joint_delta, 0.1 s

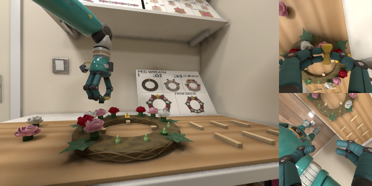R joints 158 74 -75 115 142 -106 129, 300 -143 1169, -1 1 -100, 70 -71 -1, 49, tips 0 -33 130, 12 32 131, -12 32 131. L joints 145 42 -114 76 -51 75 27, 567 57 953, -1 0 -100, 92 -40 -1, 14, tips 0 18 130, 12 -13 130, -12 -13 130. Torso joints 384. Base. Head -9 0. Camera 184 -15 981, 99 -16 0, -16 -99 0

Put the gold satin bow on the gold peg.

R499501500501500501500501t500500500i500500500m500501500 L486404505379527520595498t500499500i500501501m500500500 B500500500
